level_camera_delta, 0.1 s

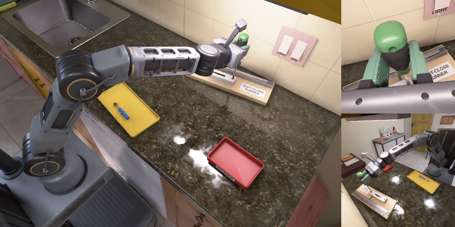R 217 502 637, 70 30 64, 67 0 -74, 30. Base. Camera 686, -2 80 59, 100 3 0

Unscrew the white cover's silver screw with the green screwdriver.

R501503500498466499470 B500500500
